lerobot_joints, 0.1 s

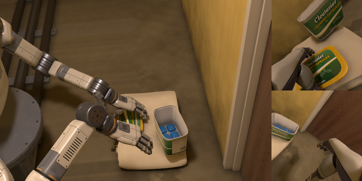R joints 59 52 -55 112 -132 82 -130, 577 -239 358, 0 0 -100, 100 0 0, 96, tips 15 -12 123, 21 106 124, 4 106 125, -13 107 122, -28 104 102. L joints 24 19 -44 92 4 -68 46, 568 96 107, 2 -2 -100, -100 0 -2, 96, tips 15 24 117, 21 -117 117, 4 -118 119, -13 -118 115, -28 -115 95. Torso joints 73. Camera 617 -1032 1411, -1 71 -71, 100 -6 -7
{"right_j1.pos": 59.5, "right_j2.pos": 52.4, "right_j3.pos": -54.9, "right_j4.pos": 111.6, "right_j5.pos": -132.1, "right_j6.pos": 81.7, "right_j7.pos": -130.3, "right_grip.pos": 100, "right_thumb_x.pos": 14.9, "right_thumb_y.pos": -12.0, "right_thumb_z.pos": 123.1, "right_index_x.pos": 21.1, "right_index_y.pos": 105.6, "right_index_z.pos": 124.3, "right_middle_x.pos": 3.9, "right_middle_y.pos": 106.3, "right_middle_z.pos": 125.3, "right_ring_x.pos": -12.6, "right_ring_y.pos": 106.7, "right_ring_z.pos": 121.6, "right_little_x.pos": -28.2, "right_little_y.pos": 104.3, "right_little_z.pos": 102.2, "left_j1.pos": 23.6, "left_j2.pos": 18.7, "left_j3.pos": -43.7, "left_j4.pos": 91.7, "left_j5.pos": 3.5, "left_j6.pos": -67.7, "left_j7.pos": 46.0, "left_grip.pos": 100, "left_thumb_x.pos": 14.8, "left_thumb_y.pos": 23.8, "left_thumb_z.pos": 116.8, "left_index_x.pos": 20.9, "left_index_y.pos": -117.2, "left_index_z.pos": 117.4, "left_middle_x.pos": 4.1, "left_middle_y.pos": -118.0, "left_middle_z.pos": 118.8, "left_ring_x.pos": -12.6, "left_ring_y.pos": -117.9, "left_ring_z.pos": 115.1, "left_little_x.pos": -28.4, "left_little_y.pos": -114.7, "left_little_z.pos": 94.6, "t1.pos": 73.0}

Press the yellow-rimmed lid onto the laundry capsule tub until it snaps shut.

{"right_j1.pos": 59.4, "right_j2.pos": 52.4, "right_j3.pos": -54.9, "right_j4.pos": 111.5, "right_j5.pos": -132.1, "right_j6.pos": 81.6, "right_j7.pos": -130.3, "right_grip.pos": 100, "right_thumb_x.pos": 14.9, "right_thumb_y.pos": -12.0, "right_thumb_z.pos": 123.1, "right_index_x.pos": 21.1, "right_index_y.pos": 105.6, "right_index_z.pos": 124.2, "right_middle_x.pos": 3.9, "right_middle_y.pos": 106.3, "right_middle_z.pos": 125.3, "right_ring_x.pos": -12.6, "right_ring_y.pos": 106.7, "right_ring_z.pos": 121.6, "right_little_x.pos": -28.2, "right_little_y.pos": 104.3, "right_little_z.pos": 102.2, "left_j1.pos": 23.5, "left_j2.pos": 18.6, "left_j3.pos": -43.8, "left_j4.pos": 91.2, "left_j5.pos": 3.3, "left_j6.pos": -67.1, "left_j7.pos": 46.1, "left_grip.pos": 100, "left_thumb_x.pos": 14.8, "left_thumb_y.pos": 15.2, "left_thumb_z.pos": 120.9, "left_index_x.pos": 20.9, "left_index_y.pos": -109.8, "left_index_z.pos": 121.7, "left_middle_x.pos": 4.0, "left_middle_y.pos": -110.7, "left_middle_z.pos": 122.5, "left_ring_x.pos": -12.6, "left_ring_y.pos": -109.6, "left_ring_z.pos": 120.4, "left_little_x.pos": -28.4, "left_little_y.pos": -106.5, "left_little_z.pos": 100.3, "t1.pos": 73.0}
